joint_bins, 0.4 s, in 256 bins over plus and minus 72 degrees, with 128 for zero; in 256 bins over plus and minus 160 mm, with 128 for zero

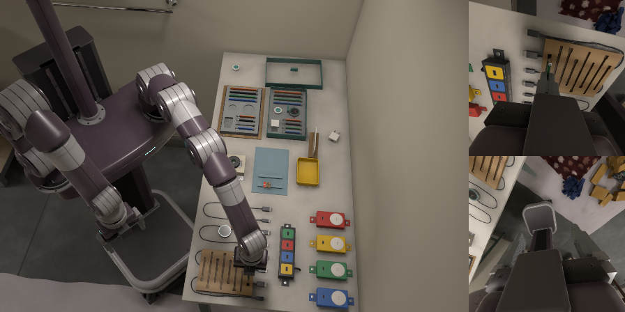R joints -10 -1 34 119 1 29 10, 320 -135 1053, 0 0 -100, 0 -100 0, 94. L joints -10 68 16 47 0 49 -38, 584 101 887, 0 -1 -100, -74 -68 0, 3. Torso joints 798. Base. Camera 853 -194 2146, -41 36 -84, 66 75 0

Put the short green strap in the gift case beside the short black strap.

128 128 128 128 128 128 128 255 129 121 131 134 128 125 130 0 128 128 128 128
